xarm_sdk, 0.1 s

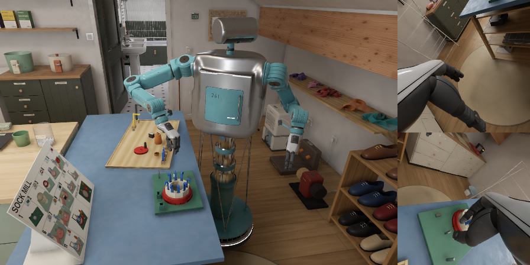R 418 -157 159, 4 2 -100, 45 89 3, 10, tips 15 29 124, 15 65 125, 6 43 73. L 192 365 90, -14 -3 -99, -99 -5 14, 96, tips 15 12 123, 21 -106 124, 4 -106 125. Base. Camera 1375 311 794, -84 -30 -45, -34 94 1
right.set_servo_cartesian([418.4, -157.0, 158.7, 178.1, 1.8, 153.1])
right.set_gripper_position(88)
right.move_thumb(14.8, 28.9, 124.0)
right.move_index(15.2, 64.9, 125.5)
right.move_middle(6.2, 42.8, 72.6)
left.set_servo_cartesian([191.5, 365.2, 89.6, 171.7, -1.6, -87.1])
left.set_gripper_position(850)
left.move_thumb(15.1, 12.0, 123.1)
left.move_index(21.2, -105.6, 124.2)
left.move_middle(4.1, -106.2, 125.3)
base.move(0.0, 0.0, 0.0)

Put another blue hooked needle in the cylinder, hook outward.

right.set_servo_cartesian([374.4, -200.1, 149.4, 178.9, 2.1, 171.1])
right.set_gripper_position(90)
right.move_thumb(14.8, 28.7, 124.0)
right.move_index(15.0, 64.2, 125.4)
right.move_middle(6.2, 43.5, 73.8)
left.set_servo_cartesian([191.6, 365.2, 89.6, 171.7, -1.5, -87.1])
